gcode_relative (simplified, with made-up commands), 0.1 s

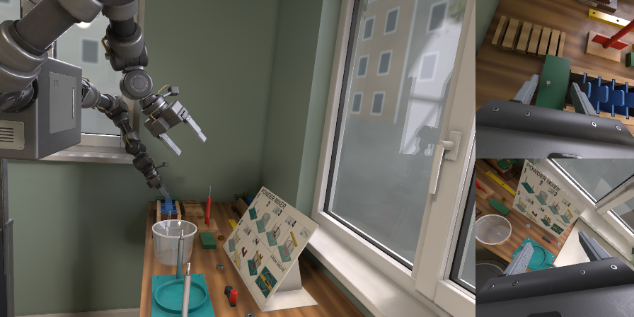R 512 -157 463, 69 16 -71, 65 -58 50, 90. L 439 526 106, 60 4 -80, 8 -100 1, 63. Base. Camera 488 -1034 580, 18 97 -16, 98 -17 10

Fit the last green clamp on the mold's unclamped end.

T2 G91 G1 X-3.6 Y-1.1 Z12.2 A-0.7 B0.9 C1.0 S63.2
